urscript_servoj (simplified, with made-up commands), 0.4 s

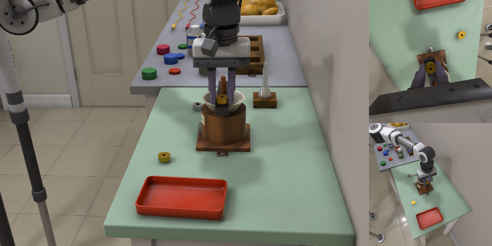R joints -6 104 93 79 75 89 -156, 728 -336 132, 0 0 -100, -99 13 0, 25. Torso joints 602. Camera 637 -1213 512, 1 90 -44, 100 -4 -5
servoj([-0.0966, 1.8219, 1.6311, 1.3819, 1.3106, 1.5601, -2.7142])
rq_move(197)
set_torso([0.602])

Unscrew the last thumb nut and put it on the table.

servoj([-0.0958, 1.8204, 1.6294, 1.3828, 1.3142, 1.5626, -2.6743])
rq_move(162)
